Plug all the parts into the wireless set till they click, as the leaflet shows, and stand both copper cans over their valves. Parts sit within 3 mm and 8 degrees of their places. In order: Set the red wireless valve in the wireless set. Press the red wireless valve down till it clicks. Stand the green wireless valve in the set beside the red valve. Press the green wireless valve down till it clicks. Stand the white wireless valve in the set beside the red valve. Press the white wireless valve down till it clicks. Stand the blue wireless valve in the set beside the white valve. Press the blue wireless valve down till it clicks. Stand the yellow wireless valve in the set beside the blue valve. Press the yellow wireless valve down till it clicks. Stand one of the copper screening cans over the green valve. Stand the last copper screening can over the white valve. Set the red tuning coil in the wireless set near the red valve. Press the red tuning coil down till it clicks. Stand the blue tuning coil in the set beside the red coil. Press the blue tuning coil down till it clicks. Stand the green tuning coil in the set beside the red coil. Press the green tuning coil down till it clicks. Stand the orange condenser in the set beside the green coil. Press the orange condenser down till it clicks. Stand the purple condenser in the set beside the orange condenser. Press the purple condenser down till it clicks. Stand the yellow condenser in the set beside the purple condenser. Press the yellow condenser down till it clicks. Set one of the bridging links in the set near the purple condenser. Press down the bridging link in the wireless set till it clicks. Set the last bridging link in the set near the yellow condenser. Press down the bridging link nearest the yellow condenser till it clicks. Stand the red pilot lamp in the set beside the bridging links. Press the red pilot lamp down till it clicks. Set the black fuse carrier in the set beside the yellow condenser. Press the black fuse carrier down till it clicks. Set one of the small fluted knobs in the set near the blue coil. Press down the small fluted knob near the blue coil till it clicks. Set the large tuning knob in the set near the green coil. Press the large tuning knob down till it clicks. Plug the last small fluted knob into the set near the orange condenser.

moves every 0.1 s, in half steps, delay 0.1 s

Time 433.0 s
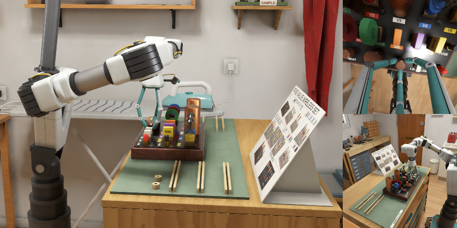C514 R483610661497600502457500410022t500485703i515511703m483510703e478540572

R500508503
R500508503
R498508501
R498508501
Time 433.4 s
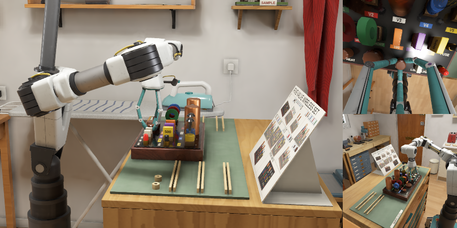C514 R483612661497600502457500410022t500485703i515511703m483510703e478540572

R498508501
R498508501
R498508501
R498506501
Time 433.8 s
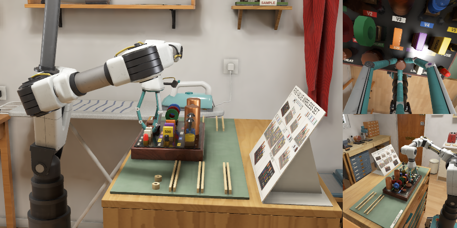C514 R483614661497600502457500410022t500485703i515511703m483510703e479541572

R498508501
R498510501
R498514501
R500516503
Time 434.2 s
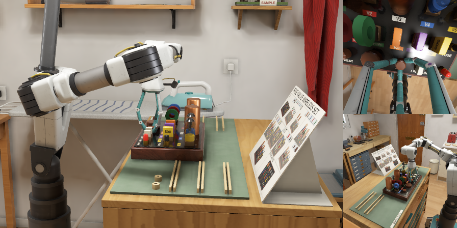C514 R483614661497600502457501410022t500485703i515511702m483510703e479541572

R500498503
hold
hold
R498498501
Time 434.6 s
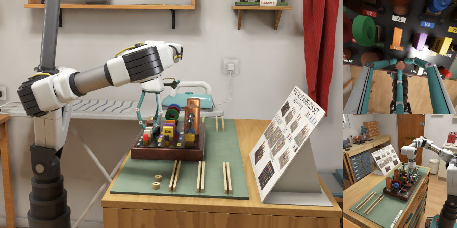C514 R483614661497600502457500410022t500485703i515511703m483510703e479541572

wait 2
Rt500491499i508504500m495503500
Rt500486498i513507500m491505500
Rt500488497i518510500m488507500
Rt500483499i509505500m492504500
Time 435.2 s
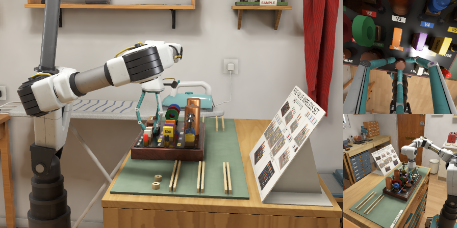C514 R483614661497600502457500410039t500475701i523515703m477513703e479541572

Rt500495499i498498498m500500498
Rt500501500i493495498m504497497
Rt500507500i494495498
Rt500505500m502499499
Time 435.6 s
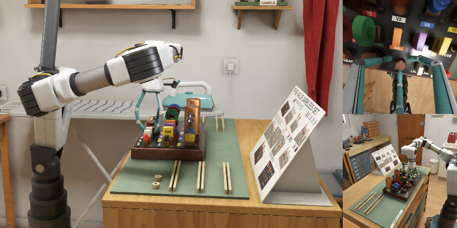C514 R483614661497600502457500410045t500469700i525515701m476514701e479541572

Rm501500499
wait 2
R498480501
R497460500
R495442486
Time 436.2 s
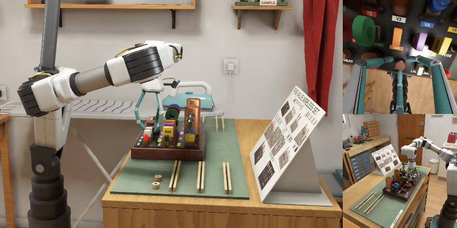C514 R483614661497600502457500410041t500473700i523514700m477513700e479541572

R489434468
R482434434
R476436402
R468440373e431494380
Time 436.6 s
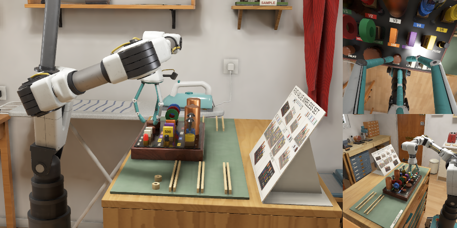C514 R482604656497600502457501410041t500473700i523514700m477513700e476537567

R463444356e416502366
R462446348498500501500e406510366
R459450344e397522367
R461452343e391530376
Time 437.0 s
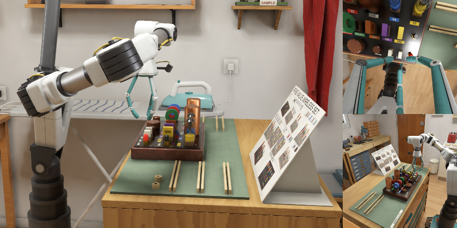C514 R477595634497600502457501410041t500473700i523514700m477513700e463537547

R459454344e383532385
R459454344
R459454344
R459456344
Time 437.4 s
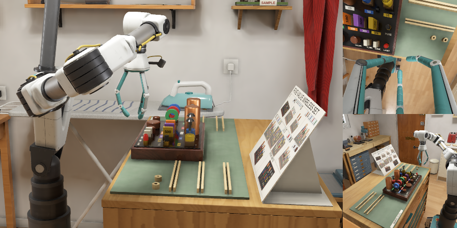C514 R470587608497600503457501410041t500473700i523514700m477513700e444542527

R461458350e375540430
R465462365e370518443
R469468389e376494461
R478476425e406490476
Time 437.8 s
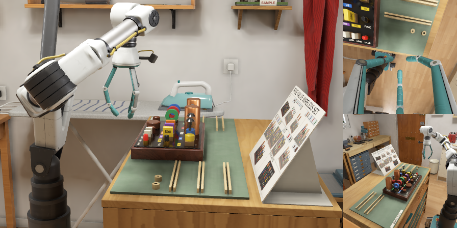C514 R464581583497600502457501410041t500473700i523514700m477513700e424548515

R487486455e439492487
R493494480
R497496492
hold
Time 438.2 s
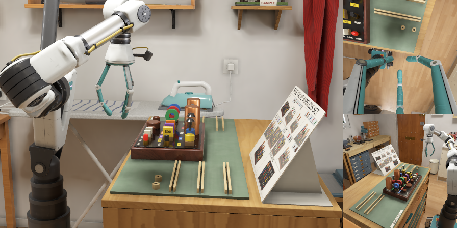C514 R462578573497600502457501410041t500473700i523514700m477513700e413545512

hold
hold
Rt500485500i514508500m488507500
Rt500468502i528516502m472516502
Rt500465501i530517501m470517501
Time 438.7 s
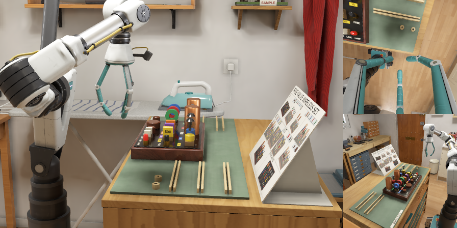C514 R462578573497600502457500410046t500470700i525515700m475515700e412545512

Rt500473501i526515500m474515500
Rt500480500i520511499m481511500
Rt500484500i515509499m486508500
Rt500485499i512507499m488507500
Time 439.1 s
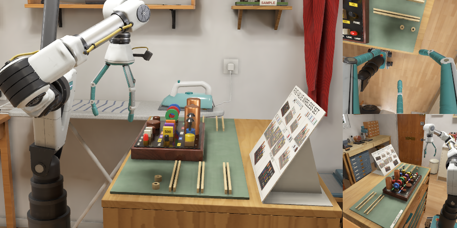C514 R462578573497600502457500410127t500430702i561535701m440535701e412545512

Rt500486499i511506500m489506500
Rt500486498i510505499m489506499
Rt500489498i509505499m489506498
Rt500494499i507504499m492505499
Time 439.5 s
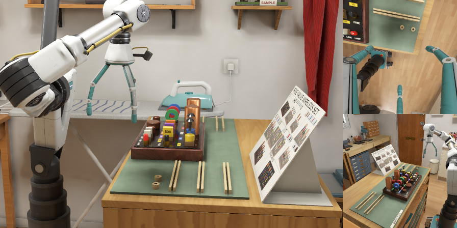C514 R462578573497600502457500410164t500410701i577544701m424544701e412545512

Rm495503499
hold
hold
hold
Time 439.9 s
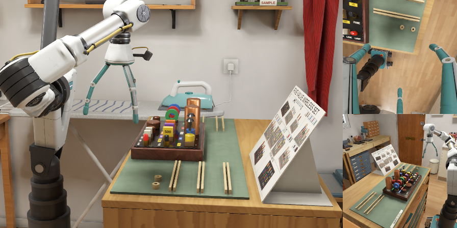C514 R462578573497600502457500410175t500404700i584548700m417548700e412545512

hold
hold
hold
hold
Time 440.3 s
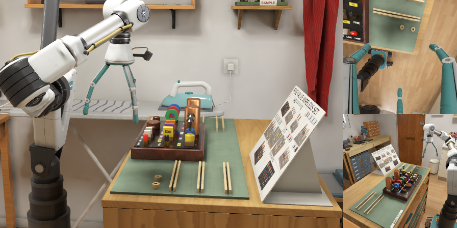C514 R462578573497600502457500410175t500404700i584548700m417548700e412545512

hold
hold
hold
hold
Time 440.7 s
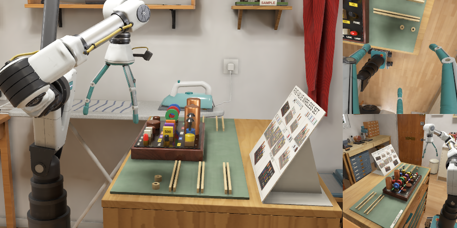C514 R462578573497600502457500410175t500404700i584548700m417548700e412545512

done
